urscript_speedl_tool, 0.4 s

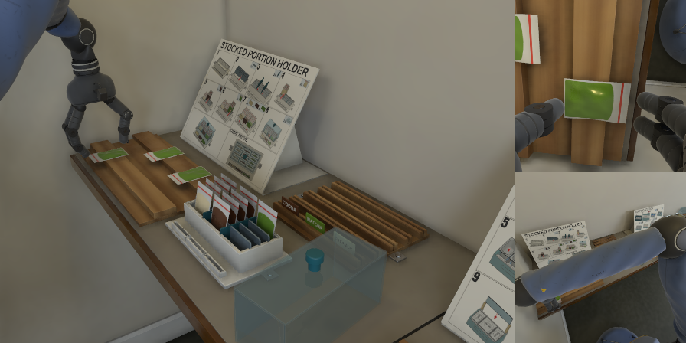R -389 463 1135, 5 100 4, -83 6 -56, 81, tips 0 -53 177, 15 51 178, -15 51 178. Base. Camera 518, 0 44 90, 100 1 0

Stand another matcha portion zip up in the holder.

speedl(in_tool([0.000, 0.002, 0.049, -0.01, -0.03, 0.00]), a=5)
rq_move(118)
set_thumb([0.000, 0.000, 0.000])
set_index([0.000, 0.000, 0.000])
set_middle([0.000, 0.000, 0.000])
set_base([0.000, 0.000, 0.000])
